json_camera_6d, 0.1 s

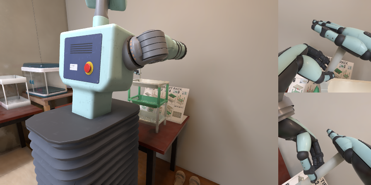R -1 -177 1125, 0 73 68, 3 -68 73, 25, tips 47 87 63, 23 121 81, 4 129 85. L 1 -155 1113, 85 44 -27, -40 21 -89, 12, tips 12 -23 105, 20 -48 105, 4 -47 105. Base. Camera 1109, 2 -97 -24
{"right": {"position": [-0.001, -0.177, 1.125], "rotation": [-0.999, -0.023, 0.026, 0.035, -0.680, 0.733], "gripper": 0.025, "thumb": [0.047, 0.087, 0.063], "index": [0.023, 0.121, 0.081], "middle": [0.004, 0.129, 0.085]}, "left": {"position": [0.001, -0.155, 1.113], "rotation": [0.339, -0.871, -0.355, -0.397, 0.210, -0.893], "gripper": 0.012, "thumb": [0.012, -0.023, 0.105], "index": [0.020, -0.048, 0.105], "middle": [0.004, -0.047, 0.105]}, "base": [0.000, 0.000, 0.000]}

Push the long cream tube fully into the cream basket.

{"right": {"position": [0.000, -0.165, 1.130], "rotation": [-0.999, -0.024, 0.026, 0.036, -0.686, 0.727], "gripper": 0.025, "thumb": [0.047, 0.087, 0.062], "index": [0.023, 0.122, 0.080], "middle": [0.004, 0.129, 0.085]}, "left": {"position": [0.002, -0.154, 1.117], "rotation": [0.339, -0.872, -0.354, -0.397, 0.209, -0.894], "gripper": 0.001, "thumb": [0.012, -0.040, 0.100], "index": [0.019, -0.041, 0.102], "middle": [0.005, -0.038, 0.101]}, "base": [0.000, 0.000, 0.000]}
